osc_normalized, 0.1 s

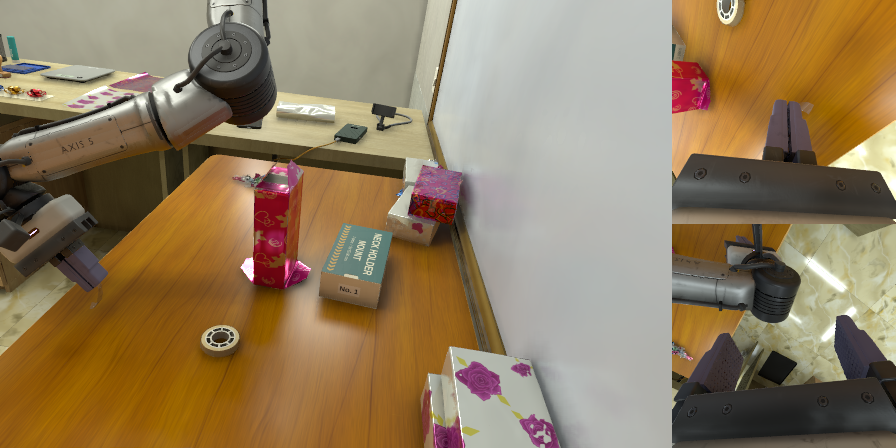R 436 15 1026, 9 20 -98, 68 -73 -8, 94. L 443 169 775, 4 67 -74, 34 -71 -62, 1. Camera 912 503 1156, -88 -3 -47, -9 99 10

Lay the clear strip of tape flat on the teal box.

[0.000, 0.000, 0.000, 0.000, 0.000, 0.000, -1.00, 0.002, -0.005, 0.004, 0.000, 0.000, 0.000, 1.00]
